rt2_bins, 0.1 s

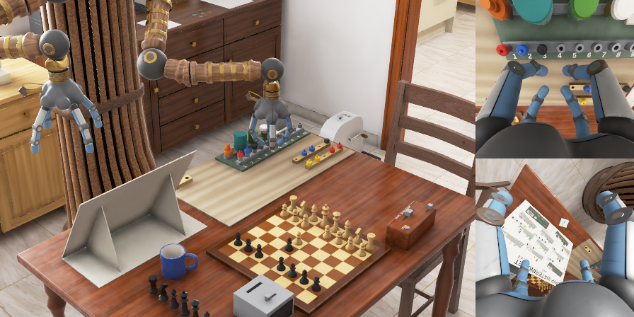R 451 -498 1089, 0 0 -100, 0 100 0, 195, tips 0 -110 179, 109 0 179, 0 109 179, -109 0 179. L 613 227 846, -2 2 -100, -72 69 3, 48, tips 0 34 178, 33 1 178, -1 -33 178, -33 -1 177. Base. Camera 2088 -1455 2042, -61 62 -49, 72 70 -1

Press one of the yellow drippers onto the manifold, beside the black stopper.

0 128 128 128 128 128 128 0 128 128 128 128 128 128 128 128 128 128 128 128 144 136 128 126 128 127 186 128 129 129 128 128 128 128 127 128 128 128 128 128 128 128
